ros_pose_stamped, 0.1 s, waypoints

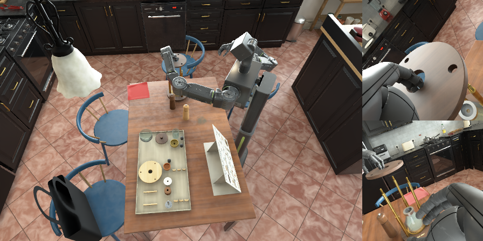R 301 -344 393, 8 86 -50, 100 -9 0, 27, tips 13 20 105, 18 59 106, 3 59 106, -11 60 102, -23 61 92. L 585 -40 411, 0 1 -100, -18 98 1, 57, tips 14 -4 105, 20 -73 105, 6 -74 105, -8 -36 47, -19 -35 43. Base. Camera -83 1112 1516, 27 -52 -81, -89 -46 0
right_pose: {position: {x: 0.3011, y: -0.3436, z: 0.3932}, orientation: {x: -0.639, y: -0.585, z: -0.368, w: 0.337}}
right_gripper: {position: 0.0271}
right_thumb: {thumb_x: 0.0126, thumb_y: 0.0195, thumb_z: 0.1046}
right_index: {index_x: 0.0177, index_y: 0.0591, index_z: 0.1057}
right_middle: {middle_x: 0.0030, middle_y: 0.0593, middle_z: 0.1058}
right_ring: {ring_x: -0.0106, ring_y: 0.0598, ring_z: 0.1025}
right_little: {little_x: -0.0231, little_y: 0.0609, little_z: 0.0922}
left_pose: {position: {x: 0.5849, y: -0.0405, z: 0.4109}, orientation: {x: 0.088, y: -0.996, z: -0.003, w: 0.001}}
left_gripper: {position: 0.0574}
left_thumb: {thumb_x: 0.0136, thumb_y: -0.0035, thumb_z: 0.1048}
left_index: {index_x: 0.0195, index_y: -0.0735, index_z: 0.1053}
left_middle: {middle_x: 0.0057, middle_y: -0.0735, middle_z: 0.1051}
left_ring: {ring_x: -0.0083, ring_y: -0.0358, ring_z: 0.0468}
left_little: {little_x: -0.0186, little_y: -0.0348, little_z: 0.0425}
base: {forward: 0.0000, left: 0.0000, turn_left: 0.000}

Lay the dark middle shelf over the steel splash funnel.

right_pose: {position: {x: 0.3013, y: -0.3427, z: 0.3934}, orientation: {x: -0.639, y: -0.586, z: -0.368, w: 0.337}}
right_gripper: {position: 0.0277}
right_thumb: {thumb_x: 0.0125, thumb_y: 0.0186, thumb_z: 0.1046}
right_index: {index_x: 0.0186, index_y: 0.0584, index_z: 0.1057}
right_ring: {ring_x: -0.0106, ring_y: 0.0590, ring_z: 0.1024}
left_pose: {position: {x: 0.5860, y: -0.0512, z: 0.3709}, orientation: {x: 0.035, y: -0.999, z: 0.001, w: -0.002}}
left_gripper: {position: 0.0429}
left_thumb: {thumb_x: 0.0148, thumb_y: -0.0381, thumb_z: 0.0988}
left_index: {index_x: 0.0185, index_y: -0.0558, index_z: 0.1043}
left_middle: {middle_x: 0.0044, middle_y: -0.0572, middle_z: 0.1021}
left_ring: {ring_x: -0.0084, ring_y: -0.0350, ring_z: 0.0475}
left_little: {little_x: -0.0183, little_y: -0.0348, little_z: 0.0430}
base: {forward: -0.0001, left: 0.0001, turn_left: 0.000}
